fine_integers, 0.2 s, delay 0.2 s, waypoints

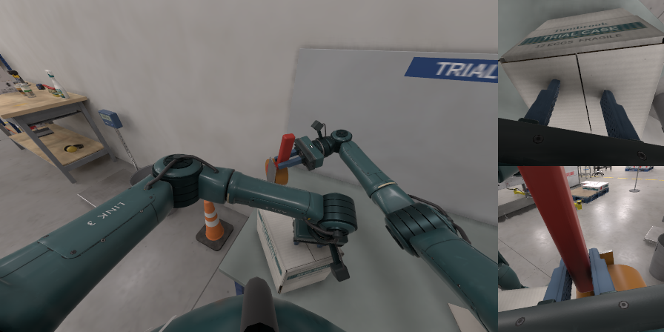R 555 -79 337, -25 93 -26, 95 29 14, 22. L 360 -153 202, 25 -2 -97, 8 100 0, 53. Base. Camera 116 4 662, 79 3 -62, 4 -100 0
55542,-7944,33659,-10763,-16311,-10015,2215,36047,-15322,20233,1175,28885,-176,5342,0,0,0

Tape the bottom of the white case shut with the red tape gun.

55410,-8049,36907,-10861,-16135,-9639,37,36163,-15205,19672,972,28934,-168,5406,7,8,-11
